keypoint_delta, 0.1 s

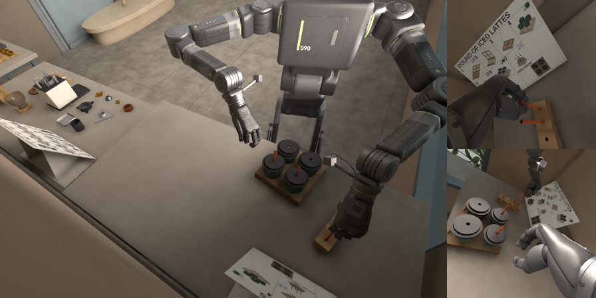R 41 635 547, 0 100 -1, 48 -1 -88, 22, tips 15 28 125, 24 65 125, 6 66 125, -10 40 66, -21 39 60. L 265 693 244, 1 100 0, 52 -1 85, 1, tips 15 -37 124, 24 -53 126, 6 -52 126, -10 -40 66, -22 -39 60. Base. Camera 847, -7 78 62, 100 9 0

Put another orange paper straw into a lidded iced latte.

R500500500502500496498500504t500500500i500500500m500500500l500500500 L500500500498500496503500504t500498500i500500499m500500499r500500499l501500499 B500500500
